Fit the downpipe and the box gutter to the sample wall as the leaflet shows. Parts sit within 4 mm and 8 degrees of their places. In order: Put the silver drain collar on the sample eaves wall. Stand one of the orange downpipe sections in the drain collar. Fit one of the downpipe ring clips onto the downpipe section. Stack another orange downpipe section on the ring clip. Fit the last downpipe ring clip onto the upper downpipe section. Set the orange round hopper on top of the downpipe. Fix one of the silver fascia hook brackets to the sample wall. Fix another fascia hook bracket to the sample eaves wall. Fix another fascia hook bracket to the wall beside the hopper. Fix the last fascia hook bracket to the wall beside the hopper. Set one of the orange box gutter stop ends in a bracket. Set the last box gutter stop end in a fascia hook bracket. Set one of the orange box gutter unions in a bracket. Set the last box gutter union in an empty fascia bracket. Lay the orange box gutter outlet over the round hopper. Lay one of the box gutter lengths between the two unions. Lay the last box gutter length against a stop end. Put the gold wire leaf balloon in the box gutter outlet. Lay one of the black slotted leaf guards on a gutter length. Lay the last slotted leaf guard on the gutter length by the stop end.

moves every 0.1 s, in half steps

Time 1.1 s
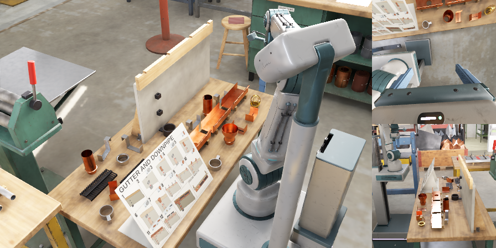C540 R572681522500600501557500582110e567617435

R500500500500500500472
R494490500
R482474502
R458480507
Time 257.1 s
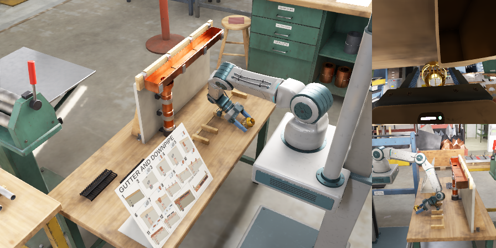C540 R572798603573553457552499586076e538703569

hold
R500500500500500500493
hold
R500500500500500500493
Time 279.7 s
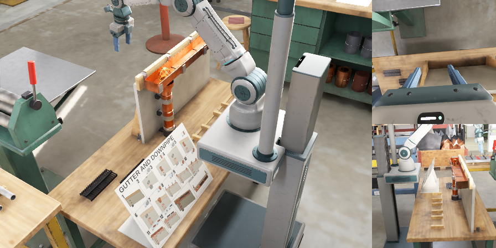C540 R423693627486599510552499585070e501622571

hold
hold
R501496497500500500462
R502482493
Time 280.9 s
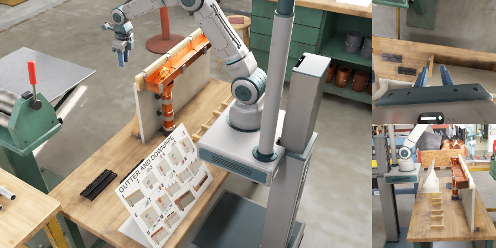C540 R426703602487599506529499596032e507613561

R514556416499462496500
R512554417499462496500
R512554417499462496500
R515556418501462496500
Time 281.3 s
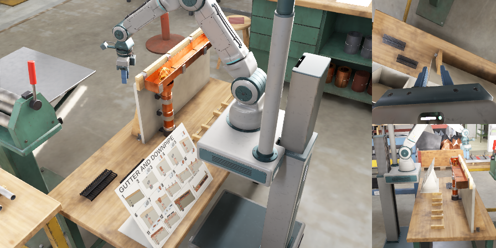C540 R428715585488599502503499600032e506612558

R515556418501462496500
R513558419501462496500
R512558423501462496500
R513562425501460496500
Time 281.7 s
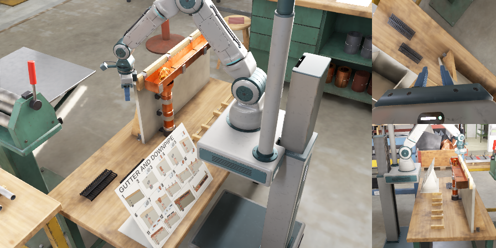C540 R431727569491600500477498597032e503614556

R514564427501460496500
R512568429501462496500
R511572432501462496500
R510574435501462497500
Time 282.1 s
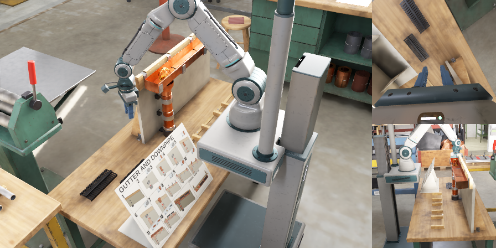C540 R433740555495600499451499587032e496618554

R511576438501462497500
R510578441503462497500
R509580443503462497500
R510586445504464499500
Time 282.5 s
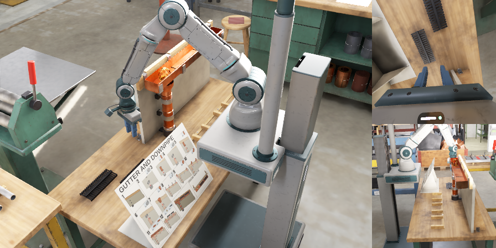C540 R434756543498600499430499571032e487626550

R510592447502466499500
R509598450502472499500
R507598455502478499500
R507590466502488499500
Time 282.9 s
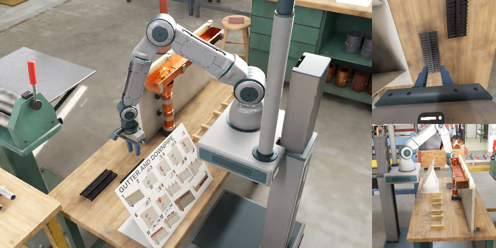C540 R436775533499600501417499555032e476639543

R504576477500494500500
R502556489
R501538496
R501518497
